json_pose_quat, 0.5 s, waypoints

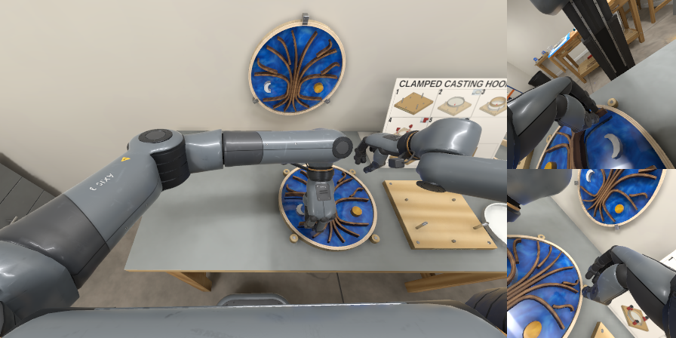R 483 -332 133, 0 0 -100, 97 26 0, 16, tips 17 31 124, 25 62 125, 6 63 125, -13 40 66. L 341 -160 60, -8 0 -100, 99 7 -8, 0, tips 17 -39 123, 24 -55 125, 6 -55 124, -14 -42 56. Base. Camera 124 -2 604, 59 -1 -81, -2 -100 0
{"right": {"position": [0.483, -0.332, 0.133], "rotation": [0.001, -0.609, -0.793, 0.001], "gripper": 0.016, "thumb": [0.017, 0.031, 0.124], "index": [0.025, 0.062, 0.125], "middle": [0.006, 0.063, 0.125], "ring": [-0.013, 0.040, 0.066]}, "left": {"position": [0.341, -0.160, 0.060], "rotation": [0.028, -0.681, -0.731, 0.027], "gripper": 0.000, "thumb": [0.017, -0.039, 0.123], "index": [0.024, -0.055, 0.125], "middle": [0.006, -0.055, 0.124], "ring": [-0.014, -0.042, 0.056]}, "base": [0.000, 0.000, 0.000]}

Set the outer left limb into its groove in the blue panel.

{"right": {"position": [0.483, -0.331, 0.133], "ring": [-0.013, 0.040, 0.067]}, "left": {"position": [0.342, -0.159, 0.048], "thumb": [0.022, -0.066, 0.111], "index": [0.023, -0.038, 0.118], "middle": [0.006, -0.042, 0.117], "ring": [-0.013, -0.042, 0.056]}, "base": [0.000, 0.000, -0.001]}
